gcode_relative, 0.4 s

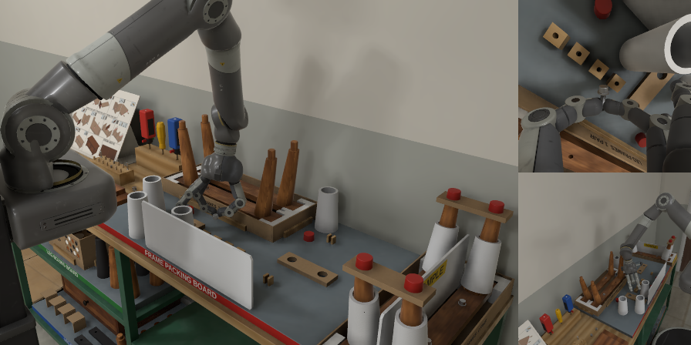R 500 72 877, -22 -1 -98, -65 74 14, 0, tips 0 -15 157, 30 105 172, 0 8 160, -30 104 171. Base. Camera -206 -923 1515, 60 70 -39, 75 -66 0

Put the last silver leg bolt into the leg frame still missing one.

G91 G1 X0.3 Y-30.9 Z3.7 A0.7 B0.3 C-19.1 S0.0
M100 (index) 0.0 -3.3 1.7
M100 (ring) 0.0 -1.8 1.4
